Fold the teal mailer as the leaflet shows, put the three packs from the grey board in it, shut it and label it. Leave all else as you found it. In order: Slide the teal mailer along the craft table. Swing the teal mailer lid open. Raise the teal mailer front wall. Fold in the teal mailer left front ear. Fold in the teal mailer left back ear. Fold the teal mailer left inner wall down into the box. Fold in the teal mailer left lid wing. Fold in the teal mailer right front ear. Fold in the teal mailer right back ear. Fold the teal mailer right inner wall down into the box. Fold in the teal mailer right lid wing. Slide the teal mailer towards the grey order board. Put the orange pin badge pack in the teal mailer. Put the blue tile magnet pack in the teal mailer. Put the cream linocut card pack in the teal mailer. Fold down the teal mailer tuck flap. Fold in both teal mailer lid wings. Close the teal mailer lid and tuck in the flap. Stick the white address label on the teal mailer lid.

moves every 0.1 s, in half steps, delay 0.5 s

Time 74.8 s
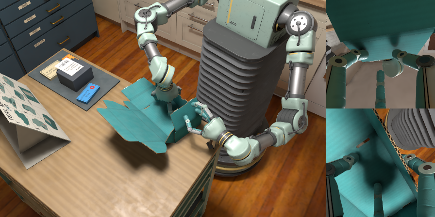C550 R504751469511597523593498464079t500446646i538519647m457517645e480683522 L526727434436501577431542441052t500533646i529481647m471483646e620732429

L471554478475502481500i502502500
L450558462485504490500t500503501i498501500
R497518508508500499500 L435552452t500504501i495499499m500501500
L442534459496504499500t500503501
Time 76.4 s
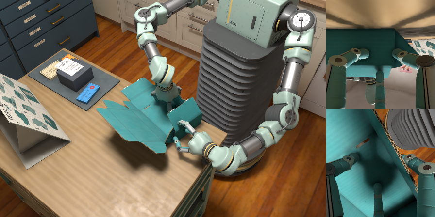C550 R504751469511597523593498464079t500446646i538519647m457517645e480683522 L515741423442533574442547434054t500535647i530483647m470481647e605717422

Lt500506502
hold
Lt500507501
Lt500509500
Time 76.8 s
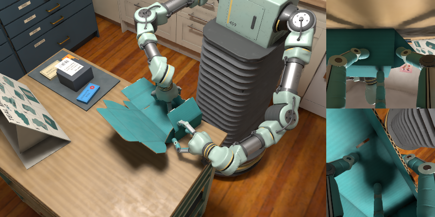C550 R504751469511597523593498464079t500446646i538519647m457517645e480683522 L515741423442533574442547433070t500557648i530483647m469481647e605717422

Lt500509499
Lt500509499
Lt500509499
Lt500508499
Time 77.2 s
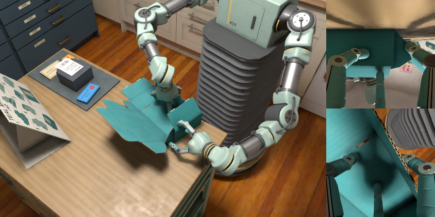C550 R504751469511597523593498464079t500446646i538519647m457517645e480683522 L515741423442533574442547433073t500563649i530483647m469481647e605717422

Lt500508498
Lt500508497
hold
L493500509496508499500
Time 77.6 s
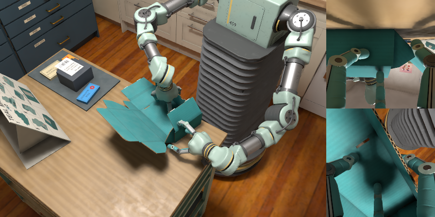C550 R504751469511597523593498464079t500446646i538519647m457517645e480683522 L515741423442533574442547433080t500574649i530483647m469481647e605717422

L487500512491516495500
L482500517489524493500
L478500519487530492500m501499501
L487498524489528495500
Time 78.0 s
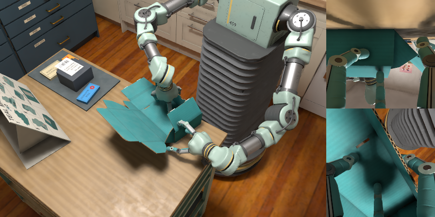C550 R504751469511597523593498464079t500446646i538519647m457517645e480683522 L515741423442533574442547433088t500585646i530483647m469481647e605717422

L500498526490522499500
L512498531490516503500m502500500
L522498531490512503500i500498501
L527498533493512505500i501495501m504501499
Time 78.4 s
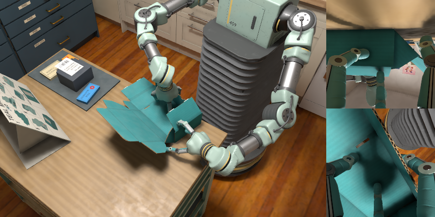C550 R504751468511597523593498464079t500446646i538518647m457516645e480683522 L514742423450537578437547438089t500586645i530483646m469481646e598711422

L528498530493512505500t500501500i501494501
L528498530493512505500
L530498528493512505500t500502500
L523498523494510503500
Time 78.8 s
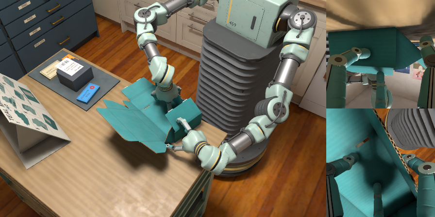C550 R504751469511597523593498464079t500446646i538518647m457516645e480683522 L515741426458541581431544442089t500586645i529487645m467481647e596709421

L517498518496508503500
Lt500492504
Lt500488505
hold
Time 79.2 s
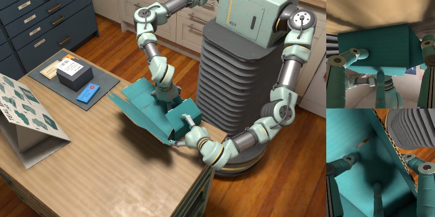C550 R504751469511597523593498464079t500446646i538518647m457516645e480683522 L519741429461543582427540444093t500591643i530481646m468481647e602711420

hold
hold
hold
L500506512486504500500
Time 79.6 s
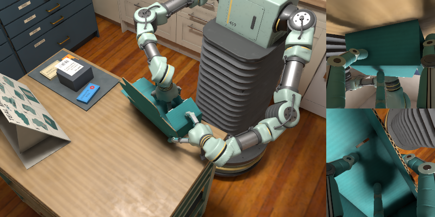C550 R504751469511597523593498464079t500446646i538518647m457516645e480683522 L522740431463544582425538446093t500591643i530481646m468482646e604712419

L500510516472504500500e512506500
L503514520458504500500
L503516522453504498500
L503516522451504497500
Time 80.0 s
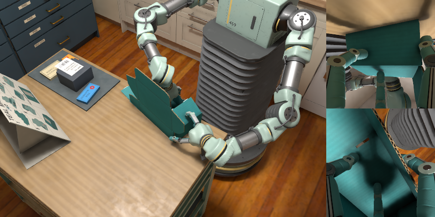C550 R504751469511597523593498464079t500446646i538518647m457516645e480683522 L522740431463544582425538446090t500586646i530481646m468481646e604712419

L501518522453504496500t500503499
L501518522451502495500
L499520520455500494500t500501500
L498516514466490488500t500499501
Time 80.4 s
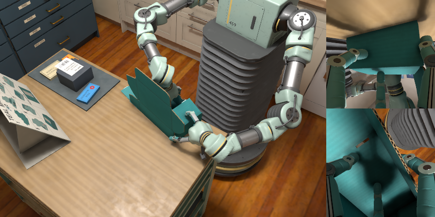C550 R504751469511597523593498464079t500446646i538518647m457516645e480683522 L522742432464555575424530442090t500586645i530481646m468482646e607712419

L495510507482478486500t500496503
L494506503494468483500t500494504
L495506497500464482500
L497502494502462482500t500493502
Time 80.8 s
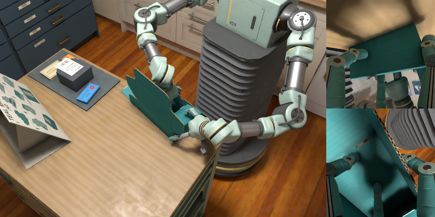C550 R504751469511597523593498464079t500446646i538518647m457516645e480683522 L523745434465575557425515435096t500592643i530481646m465482646e610711417

L499502492504460481500t500499499
L501498496505460479500t500497500
L506498497505462479500t500500499
L506498499504474483500t500501500
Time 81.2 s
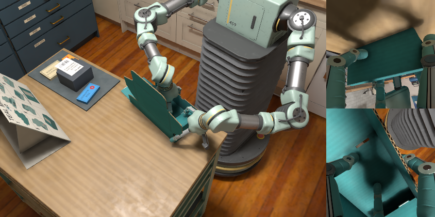C550 R504751469511597523593498464079t500446646i538518647m456516645e480683522 L522746434465580548434515426094t500589645i530481646m467479647e611711417

L504498499
hold
Lm504506499
Lm505505499
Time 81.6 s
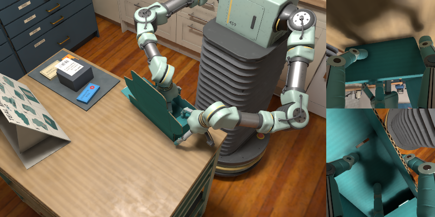C550 R504751469511597523593498464079t500446646i538518647m456516645e480683522 L522746433464583542453523415092t500585646i531481647m467477647e611712418

L500498500
hold
hold
hold
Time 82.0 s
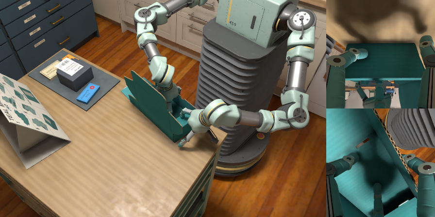C550 R504751469511597523593498464079t500446646i538518647m456516645e480683522 L523746433465585540462527411093t500586646i531481647m467477647e611711417

hold
L498500498
L495500497500498500500
hold
hold
L498500498m504505499
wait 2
Lt500492501
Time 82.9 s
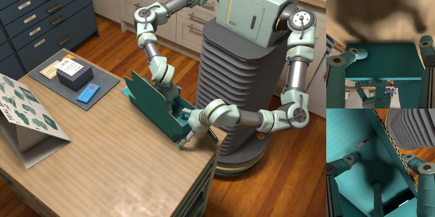C550 R504751469511597523593498464079t500446646i538518647m456516645e480683522 L523746433465585540462527411093t500586646i531481647m467476647e611711417

Lt500476507
Lt500472507
Lt500472504
Lt500480500
Lt500485498
Lt500487497
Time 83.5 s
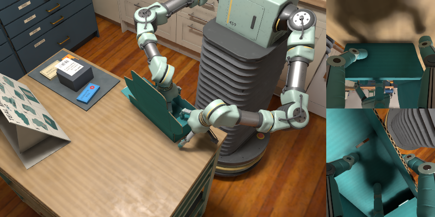C550 R504751469511597523593498464079t500446646i538518647m456516645e480683522 L522746433465585540463527411087t500578648i531481647m467476647e611711417

Lt500487496
Lt500490496
hold
hold
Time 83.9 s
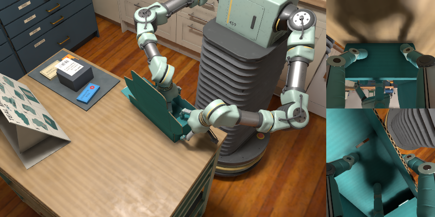C550 R504751469511597523593498464079t500446646i538518647m456516645e480683522 L522746433465585540463527411067t500548651i531481647m467476647e611711417

hold
L498504502488500489500i500501500m499504500
L497506506479500481500t500495499i495504499m504507499
L495508509470500472500t500490497i489508496m511511496
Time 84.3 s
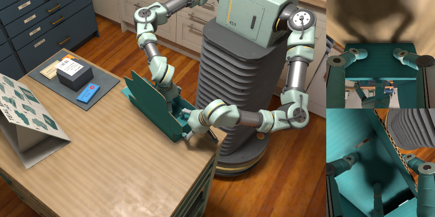C550 R504751469511597523593498464079t500446646i538518647m456516645e480683522 L522746433465585540463527411058t500534647i531481647m467476647e611711417

L495510511466500470500t500485495i482511493m519514493
L495512509463500469500t500504501i502499501m503503500
L493512511463500469500t500510503i507495503m498501502
L493516511465500468500t500513504i511492505m494498504
L493516509468500470500i505496501m496499502
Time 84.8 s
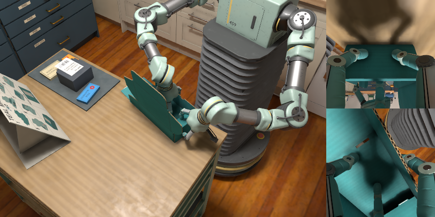C550 R504751469511597523593498464079t500446646i538518647m456516645e480683522 L522747433471590533464522409051t500530646i528484646m468480646e608708417

L497512505475500477500t500501500i501499500
Lt500498499
Li499501500m501501500
L500500500m502501500
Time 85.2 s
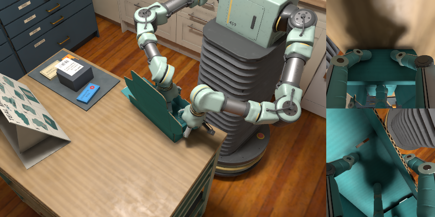C550 R504751469511597523593498464079t500446646i538518647m457516645e480683522 L522749434487598515467510406052t500534647i529484647m470483647e599701417

Lt500499500
Lm503502500
L500498500t500492500i493504500m502501499
Lt500488500i489506500
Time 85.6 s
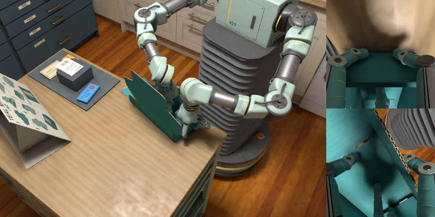C550 R504751469511597523593498464079t500446646i538518647m456516645e480683522 L522751434496600504468503405055t500535647i530482647m468482647e593697418

L502494498t500488500i489506500m501500499
Lt500487500i501499500
L502492500t500486499
L502492500t500493496i490505495m510506497
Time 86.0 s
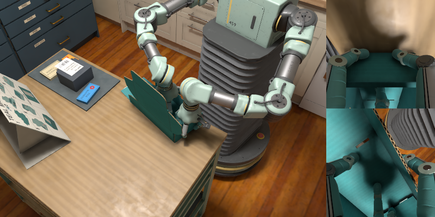C550 R504751469511597523593498464079t500446646i538518647m456516645e480683522 L522751434497600504468503405052t500533647i529484647m469482647e593697418

L502490502t500482489i473515486m525515489
L502490502t500474482i462522475m538522479
L502490500t500473483i468517477m534520479
L498488502t500478486i476510484m523514486
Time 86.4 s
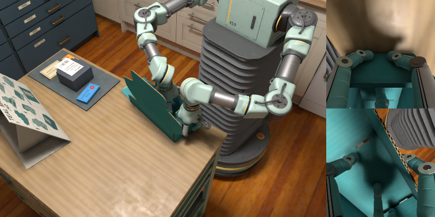C550 R504751469511597523593498464079t500446646i538518647m457516645e480683522 L522750433497600504468502405043t500522649i524486647m467481647e593697418

L498486502t500480489i477509484m518511490
L498484502500500502500t500480488m519512489
L500484500t500479487i476510481m522514485
L500484500t500477485i474511479m524515482
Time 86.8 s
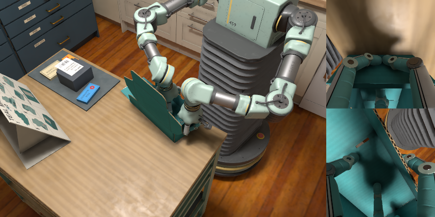C550 R504751469511597523593498464079t500446646i539518647m457515645e480683522 L523750433497600504468503405004t500510641i506501638m487493639e594696418

L500484500i474512479m525515482
L500482498t500477484i474512478m525515481
L502488498t500476483i473512477m526516480
L502500498
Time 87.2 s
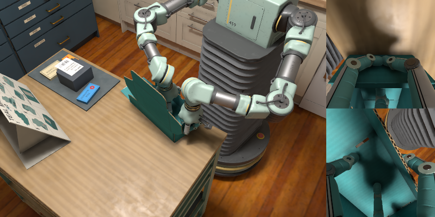C550 R504751469511597523593498464079t500446646i538518647m457516645e480683522 L523749432497600504468503405004t500509643i505501640m486493642e594696417

L500512500495500497500t500476484
L498518502486500490500m527516479
L497518505484500486500
L499518504486500488500t500479486i475512480m524515483
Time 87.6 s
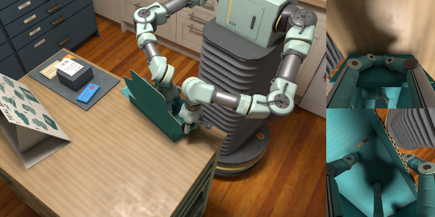C550 R504751469511597523593498464079t500446646i538518647m457516645e480683522 L523748432497600504468503405003t500508643i505500641m486492643e594695417

R499520506 Lt500476483i473513476m526516480
hold
hold
Lm525516481
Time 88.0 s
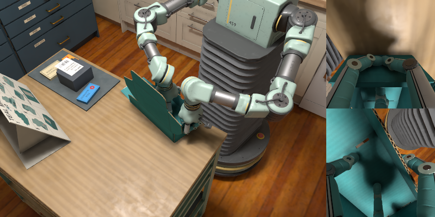C550 R504751469511597523593498464079t500446646i537518647m456516645e480683522 L523749432500600499468499405003t500508644i505500641m487492642e592694418

Lt500482488i478510483m520513487
L500518502t500493497i492504496m507505497
L500518502502500498500t500501500i501500500m500500501
L500520502t500502500i502499500m499499500
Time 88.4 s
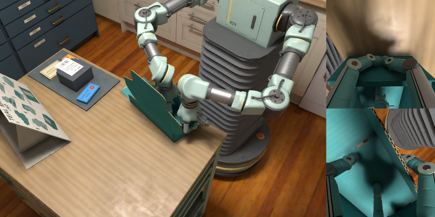C550 R504751469511597523593498464079t500446646i537518647m456516645e480683522 L523749432502600496468496405003t500508644i505500641m487492642e590693419

Lt500502499m498499500
L499512504
Li500499500
hold
L499504504502500502500
Li499498500m501501499
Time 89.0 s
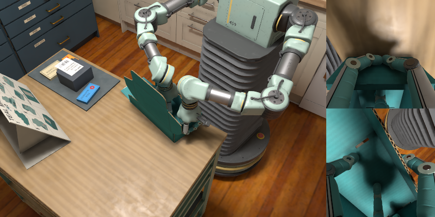C550 R504751469511597523593498464079t500446646i538518647m457516645e480683522 L523752432503600496468497405009t500512644i507499641m485491643e590694419

L499506504t500498499m502501499
hold
Li499498501
hold
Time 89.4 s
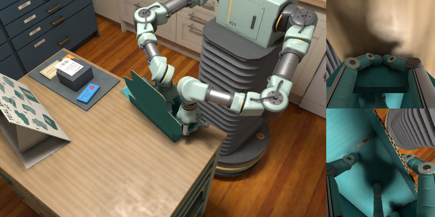C550 R504751469511597523593498464079t500446646i538518647m456516645e480683522 L523752432503600496468497405010t500512644i508500641m484490643e590695419

Li499497501m502501500
Lt500498500i498498500
Li498498500
L501500504504502501500t500509502i508491503m494497502
L500492502511502509500t500513502i512487504m490495503
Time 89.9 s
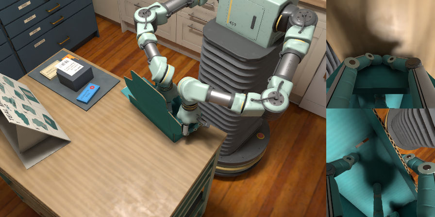C550 R504751469511597523593498464079t500446646i538518647m456516645e480683522 L523752432502600497468498405010t500512643i508499642m484490642e590695419

L502474502514502510500t500515503i515485505m487493504
L502450500512500511500t500511501i513487503m489494503
L502420500t500503501i506495502m492495502
L500394500t500499500i500502500m495498501
L493400505t500497500m498499500
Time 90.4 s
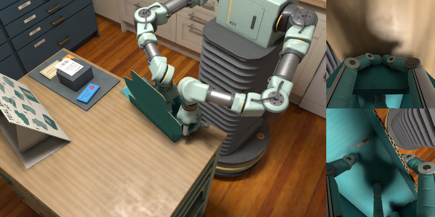C550 R504751469511597523593498464079t500446646i538518647m456516645e480683522 L523752433501600498468498405016t500515645i511496643m482489643e591696419

L478434513i497504499m501501500
L472476518t500499500m504502500
L476506513t500501500m511506499
L487522508t500490496i486507494m514508495
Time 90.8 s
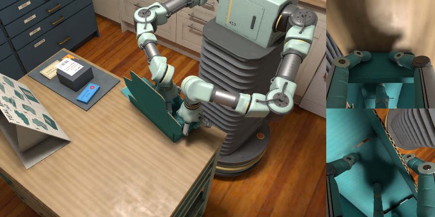C550 R504751469511597523593498464079t500446646i538518647m456516645e480683522 L523744433496600504468502405047t500527647i524483647m468482647e593691416

L493530505t500481492i474513487m524513489
R499518506 L493534505t500478490i470515483m523513486
L495530511t500484493i478509489m514508492
R497520508 Lt500508504i515490509m489494508
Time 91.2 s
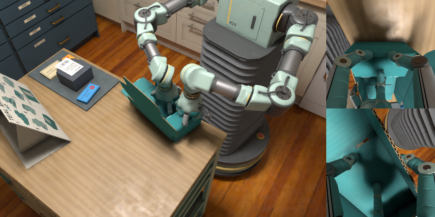C550 R504751469511597523593498464079t500446646i538518646m456516645e480683522 L520734434496600504468502405043t500525647i524487647m469482648e590686417

Lt500512506i519487511
Lt500514507
Lt500511506i513491506m491494505
Lt500508504i513492505m492494504
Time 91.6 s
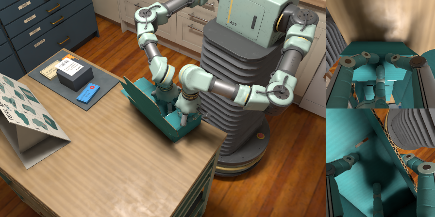C550 R504751468511597524593499464078t500446646i538517646m457515645e480683522 L519736432495600502469500405003t500516642i503500636m492496637e590687417

Ri504503500m500500501 Li513491505m491493503
Ri510506500 Li514491506m491493504
Ri514508499 Lt500509503i515490506
R499518508m499500501 Li516490507m492495503
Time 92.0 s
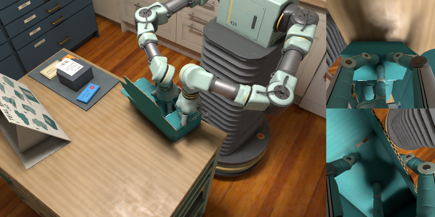C550 R504751469510597523593499464078t500446646i537517646m456515645e480683522 L520735433494600502469500405021t500523645i513493643m484492644e590686417

Ri501500500 Lt500509503i518489507
Ri494497500 Li518488507
Ri493496501 Li519487508m497499501
Ri495497500 Lt500504502i521486508m499500500
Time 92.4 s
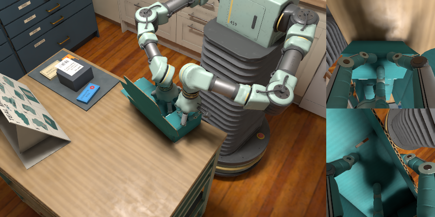C550 R504751468510597523593498464081t500446646i542520647m458515644e480683522 L520735434495600502469501405027t500522645i515492643m479488646e589686417

Li522485508
Lt500503502i523484509m501501500
Lt500502502i524483509
Li525483509m502502500
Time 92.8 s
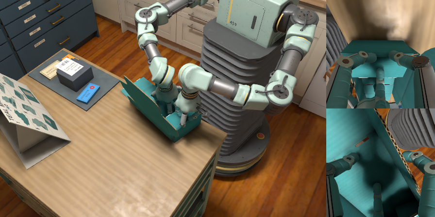C550 R504752468511597524593498465084t500446646i546522646m458515643e480683522 L519735434495600503469501405034t500527647i516492643m475485648e589686417

Lt500502501i527482508m503503499
Lt500502501m503503499
Lt500501500i528481508m503503498
Lm503502499
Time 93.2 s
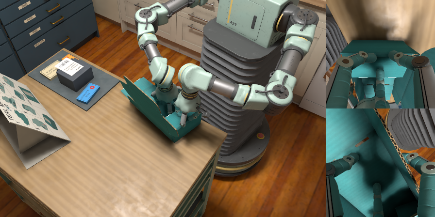C550 R504752468511597524593498465081t500446646i542520646m458515643e480683522 L519735434495600503469501405034t500527647i516491643m475485648e589686417

R497518510 Li529481508
R497520510 Li529480508m502501500
Lt500499500i530480508
hold
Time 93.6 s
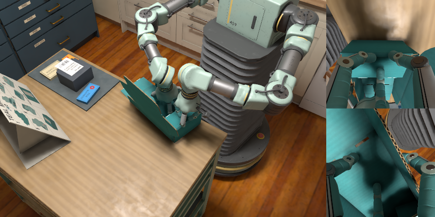C550 R504752468511597524593498465081t500446646i542520646m458515643e480683522 L519735434496600503469501405032t500526647i516491644m477487647e589686417

Li530479507
Lt500498500i531479507
hold
Li532479507
Lt500498500i532479507m499500500
Lt500500499i534477506m497499500
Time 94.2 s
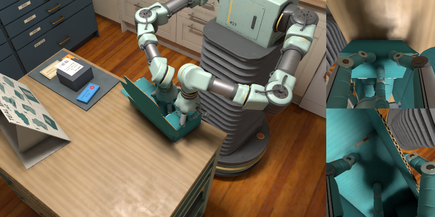C550 R504752468511597523594498465081t500446646i542520646m458515643e480683522 L519735434496600503469502405030t500526647i517490644m480488646e589686418

R500520512 L501526510t500510500i544472503m488494500
L499516510t500521499i554467497m478488499
L501506510t500525499i557464495
Ri497498501 L505500507502502498500t500515499m489493500
Ri495497501 L508494501t500504500i522486496m498498501
Ri493496501 L511490494502502502500i480513503m501500501
Ri492496500 L515494494507500505500t500493500i482513507m510506499
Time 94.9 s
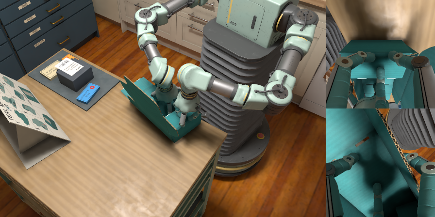C550 R504752468511597523594498465081t500446646i543521646m458515643e480684522 L518734434495600503468502405040t500530647i521488644m474486647e588686418

Ri492496499 L519504493512500511500t500478496i466522505m526515492
Ri492496499 L517520494518500516500t500465490i458525495m539522482
R497520510 L511532494523500521500t500471490i458524489
L503536495521500519500t500517504i492506498m479488506
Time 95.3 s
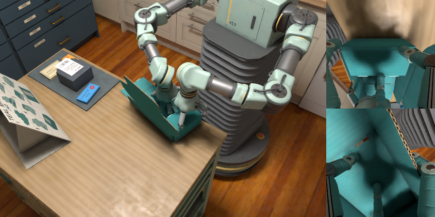C550 R504752468511597523594498465081t500446646i543520647m458515642e480684522 L519734435497600504467503405102t500548646i571457642m460477647e589685417

hold
R495522509 Li523491506
Lt500511501i526490507
L501518504500500502500i528490507m495497500
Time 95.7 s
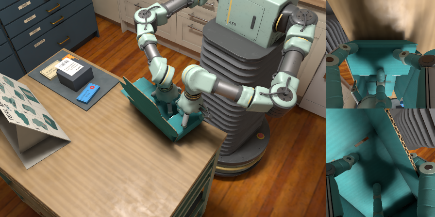C550 R504752468511597523594498465080t500446646i541519647m457514642e480684522 L522734434492599511467508406039t500521641i541474647m488493637e596689415

Lt500499499i531489507
L501520506t500500499i534487507
Li535485506
L501524506503500495500t500501500i536482505
